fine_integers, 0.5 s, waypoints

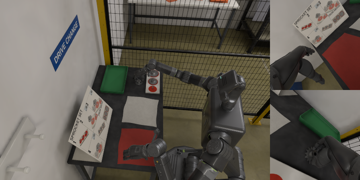R 594 -422 872, 0 1 -100, 99 17 0, 27, tips 15 22 124, 21 63 126, 4 66 126, -12 57 122, -28 62 110. L 430 301 1029, 0 0 -100, -100 0 0, 96, tips 15 12 123, 21 -106 124, 4 -106 125, -13 -107 122, -28 -104 102. Base. Camera 335 728 2073, 16 -65 -75, -97 -26 1
59416,-42234,87202,-20268,-23977,-107,2722,1498,2229,12446,2126,6348,12553,365,6554,12561,-1229,5733,12207,-2798,6234,10952,42958,30139,102868,22204,-22192,-19,9600,1502,1197,12309,2111,-10566,12424,396,-10619,12530,-1255,-10691,12154,-2815,-10437,10222,0,0,0

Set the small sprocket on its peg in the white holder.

59246,-42199,91690,-20131,-24030,-64,876,1641,4650,11774,2086,5165,12071,414,5659,12245,-1229,5911,12206,-2787,6190,10951,42951,30111,102879,22212,-22202,-16,9600,1500,1197,12309,2112,-10565,12424,394,-10619,12530,-1256,-10691,12154,-2816,-10436,10222,-2,-1,-1
